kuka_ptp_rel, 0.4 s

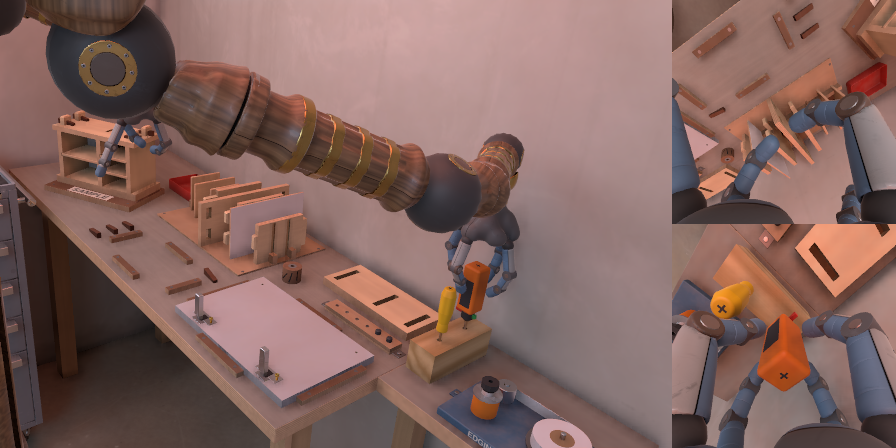R joints 28 67 -79 57 65 -86 28, 855 -246 191, 0 0 -100, 100 -2 0, 65, tips 0 -43 179, 43 0 179, 0 42 179, -43 0 179. L joints 93 95 -112 131 60 -66 -29, 500 532 291, 26 17 -95, -27 96 10, 23, tips 0 21 163, 146 0 157, 0 -21 163, -146 0 158. Torso joints 557. Base. Camera -194 -890 822, 63 66 -41, 75 -66 10

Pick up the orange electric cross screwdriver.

R: GRIP(56.8)
R: SET_thumb({thumb_x 0.0, thumb_y 4.8, thumb_z 0.1})
R: SET_index({index_x -4.0, index_y 0.0, index_z 0.2})
R: SET_middle({middle_x 0.0, middle_y -5.3, middle_z -0.1})
R: SET_ring({ring_x 5.3, ring_y 0.0, ring_z -0.1})
L: GRIP(23.0)
